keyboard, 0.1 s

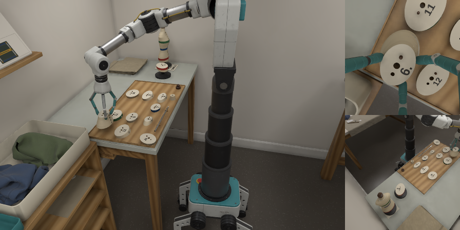R -371 754 1174, -7 100 2, 96 7 -28, 55, tips 0 -42 199, 27 15 198, -24 15 198. Base. Camera 1652, -1 55 84, 100 3 0

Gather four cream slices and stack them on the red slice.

> d9 r5 w21 q1 x15 middle -1 0 1
